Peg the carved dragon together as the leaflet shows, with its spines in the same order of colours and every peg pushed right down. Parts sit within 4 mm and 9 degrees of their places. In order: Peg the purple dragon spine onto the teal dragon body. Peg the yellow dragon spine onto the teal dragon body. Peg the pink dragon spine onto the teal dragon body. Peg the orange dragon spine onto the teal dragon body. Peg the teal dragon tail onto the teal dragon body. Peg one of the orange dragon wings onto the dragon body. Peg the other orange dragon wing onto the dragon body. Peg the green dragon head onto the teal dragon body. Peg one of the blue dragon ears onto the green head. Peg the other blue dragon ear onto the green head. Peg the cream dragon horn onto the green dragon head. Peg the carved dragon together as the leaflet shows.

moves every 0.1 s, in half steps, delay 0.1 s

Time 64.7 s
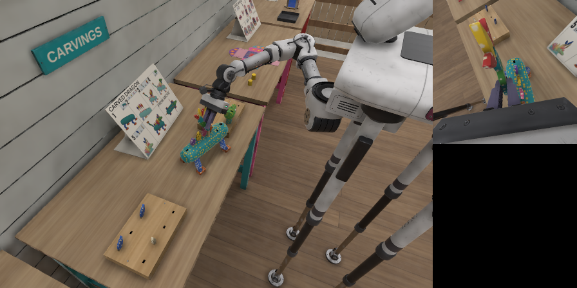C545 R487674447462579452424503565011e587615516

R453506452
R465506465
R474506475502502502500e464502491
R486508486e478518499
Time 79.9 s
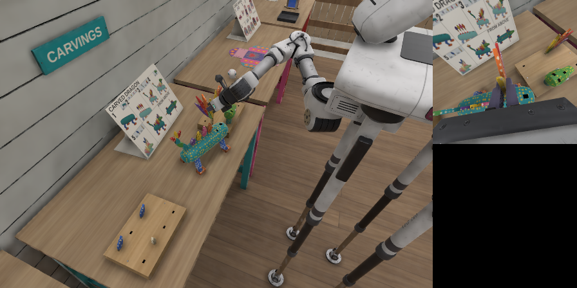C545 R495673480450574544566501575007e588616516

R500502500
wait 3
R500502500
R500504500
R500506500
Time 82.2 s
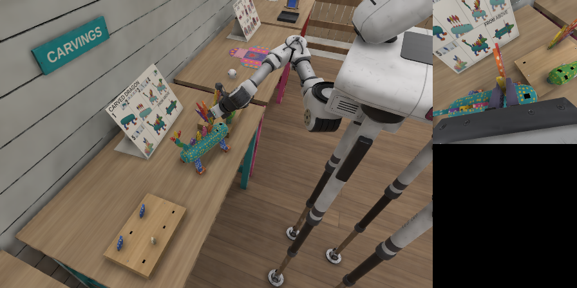C545 R495682480450574544567501575007e586621518

R500510500
R502510500
R502512500
R500512500
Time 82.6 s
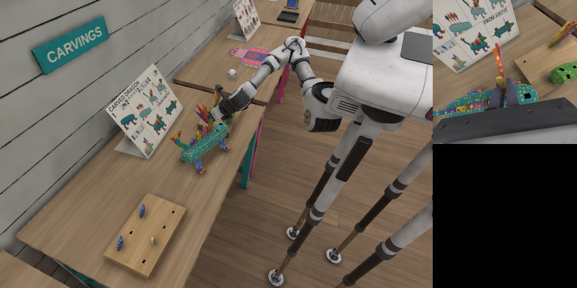C545 R495684480450574544567501575007e585622518

R500500500500500500500
hold
hold
hold
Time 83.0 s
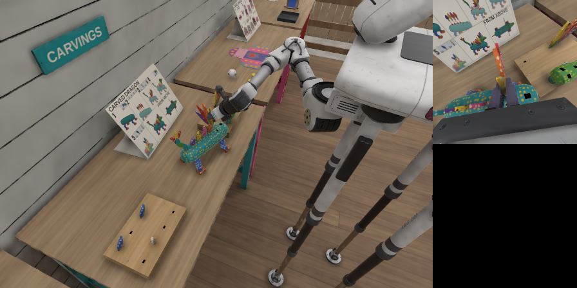C545 R495684480449574544566501575007e585622518

hold
hold
R500500500500500498527
hold
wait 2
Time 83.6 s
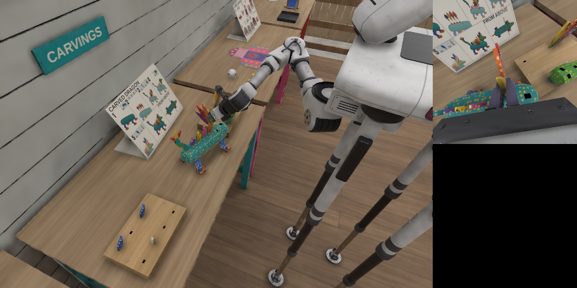C545 R495685480450574544567500575016e585622518

hold
hold
hold
R494490503498498500500
R483472510498492500500
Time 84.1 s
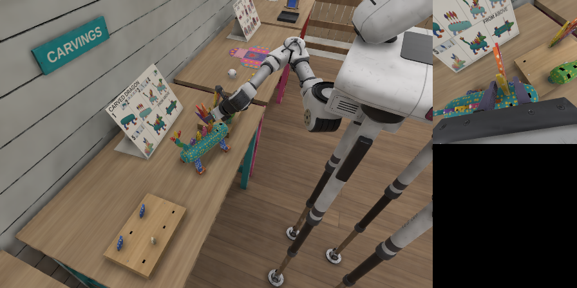C545 R495684480450574544566500575034e586622518

R476454518500482500500
R471442522500472502500
R475446526498464502500
R486454528498462500500
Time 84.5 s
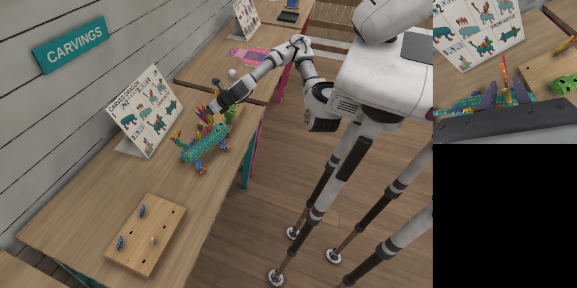C545 R490675484443574536555501584034e595619518

R496468531498462500500
R505478536498460500500
R510490541500460500500
R512500545500462500500
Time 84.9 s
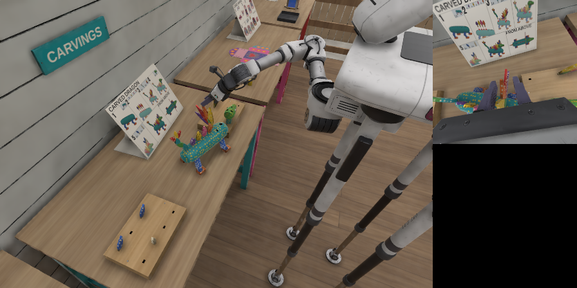C545 R490668491436575518529502596034e611621518

R510510545500462502500
R509516549500460502500
R507522550500460500500
R505526550500460500500
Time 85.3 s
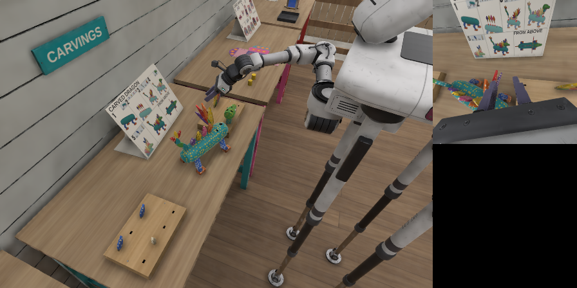C545 R492670501432574500502502600034e620630517

R505530548500460500500
R505532550500460500500
R507532548500460500500
R507532548500460500500
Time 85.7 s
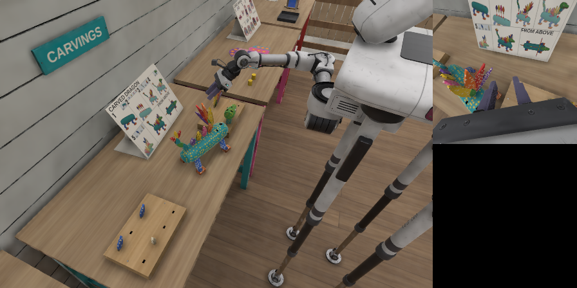C545 R493676511435574482475502597034e620643518

R507534548500462500500
R507534548500462500500
R509534547500460502500
R509536547500460502500
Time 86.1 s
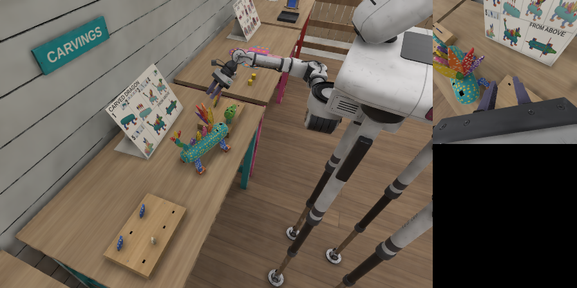C545 R495683521442573464449502586034e614652519

R509538547502462500500
R509538547502462500500
R511536547500462500500
R510536545500464500500
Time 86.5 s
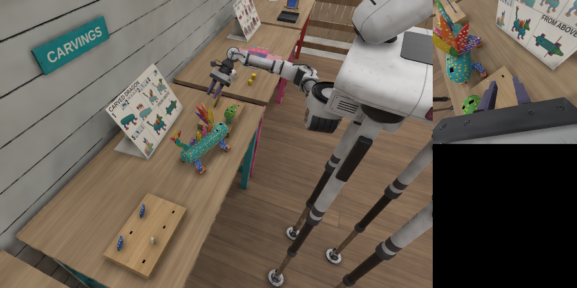C545 R497691531454573450427501569034e602656520

R512534541500466500500
R511530535500470500500
R512526531500474500500
R512524531502478500500
